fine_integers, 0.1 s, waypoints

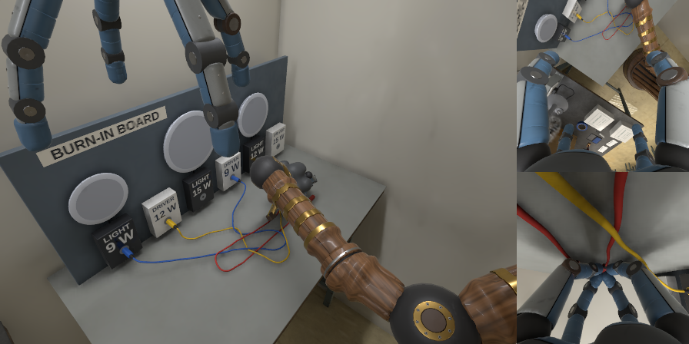R 757 -197 21, 14 -73 -67, 79 -33 52, 2, tips 0 -13 176, 16 7 178, 1 9 174, -9 -1 174. L 618 280 501, 0 0 -100, 0 -100 0, 195, tips 0 110 179, 110 0 179, 0 -110 179, -110 0 179. Camera 347 397 616, 57 -55 -60, -68 -73 2
75705,-19715,2059,20505,10894,-3113,205,0,-1295,17641,1565,653,17766,118,869,17423,-919,-129,17448,61844,27955,50082,31398,17,-38,19540,0,10978,17881,10985,1,17878,0,-10985,17878,-10985,0,17878

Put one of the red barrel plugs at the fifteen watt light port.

76047,-19348,3059,20676,10993,-3038,0,0,-352,17093,-535,-47,16566,43,-235,16663,316,-3,16662,61865,27946,50078,31404,23,-25,19540,0,10978,17881,10985,1,17878,0,-10985,17878,-10985,0,17878
